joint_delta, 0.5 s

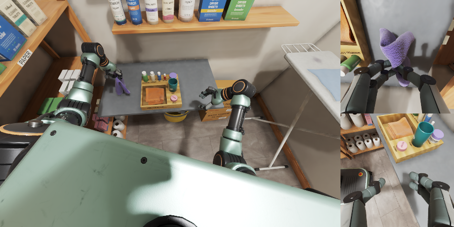R joints 17 -7 98 29 -103 10, 526 -63 161, 14 58 -81, 99 -3 15, 51, tips 0 -35 145, 12 33 147, -12 34 146. L joints 28 38 73 35 -90 -82, 577 521 153, 24 3 -97, -31 95 -5, 3, tips 0 8 144, 12 -15 144, -12 -9 148. Torso joints 706. Base. Camera 114 18 728, 44 12 -89, 26 -97 0

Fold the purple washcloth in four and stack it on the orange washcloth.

R500500500500500500501t500500500i500500500m500500500 L501501498502500499497t500482491i500508497m500520491 B500500500
